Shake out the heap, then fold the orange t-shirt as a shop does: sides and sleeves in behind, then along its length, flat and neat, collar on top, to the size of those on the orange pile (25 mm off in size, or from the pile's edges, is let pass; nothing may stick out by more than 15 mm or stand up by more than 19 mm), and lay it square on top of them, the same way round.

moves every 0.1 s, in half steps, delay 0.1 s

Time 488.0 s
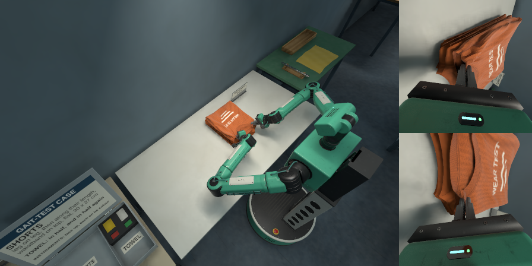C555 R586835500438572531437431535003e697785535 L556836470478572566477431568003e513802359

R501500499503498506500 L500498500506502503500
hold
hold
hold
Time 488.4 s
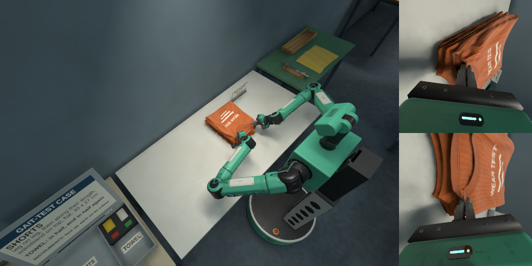C555 R586835500435569531439428533003e698786535 L556836470479569569479428566003e514803358

R501498499501500501516 L501498499500502500517
hold
R501498499500500500500
hold
hold
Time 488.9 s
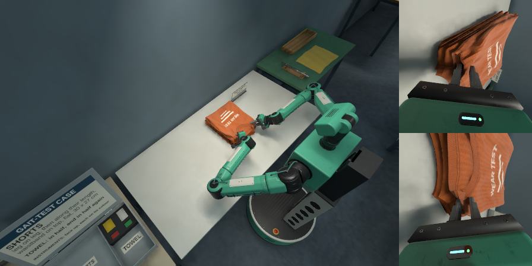C555 R586835500435569531439428533019e698786535 L556836470479569569480428566020e513802358

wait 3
R503498497 L501498496
R504498496 L503498494
R508496494 L504496490
R514494494 L505496486
R518494492 L506494481
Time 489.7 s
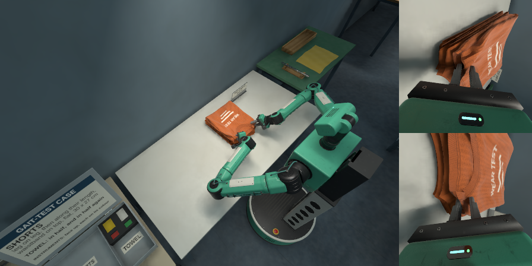C555 R587835499435569531439428533019e699786535 L556836469479569569480428566020e513802356

R519494491 L506494479
R521492489 L508492477
R522492488 L509492476
R528492485 L510492471
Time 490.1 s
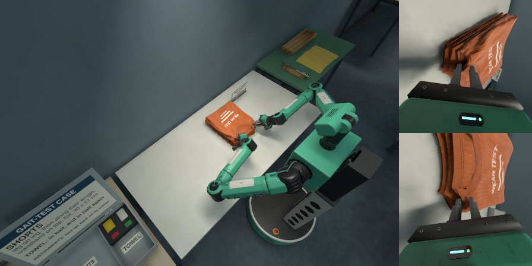C555 R591833497435569531439428533019e702786535 L558835464479569569480428566020e513802353

R532490483e517490502 L511492467500498500500e498492482
R530488485 L511490467
R526488489500500497500 L509488473497500500500
R520490496494502489500 L502488480487502499500
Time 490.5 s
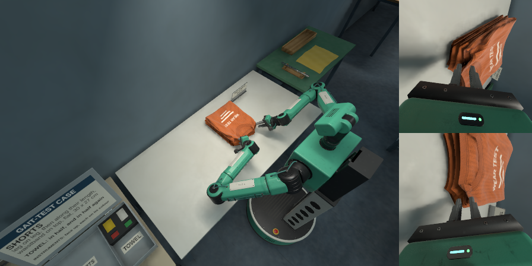C555 R598832494435569531439428533019e706784535 L560833457479570569479428566020e513800349

R514486502489504479500 L498486487477502498500
R512482505488504475500 L495482490473502497500
R510480504488506475500 L494480492470502497500
R509476505489506476500 L494476492472502498500e488462540
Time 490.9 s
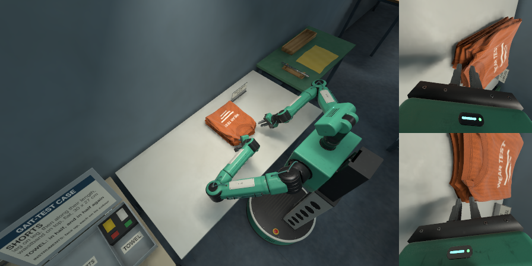C555 R601829495447580527430441540019e703777537 L559830454481580556480441578020e510794355

R509474505489504476500 L495474493474502498500
R507474507489504479500 L496474496477500498500
R506474505492504482500 L494474497479502497500
R503476506492504485500 L493476502480502498500
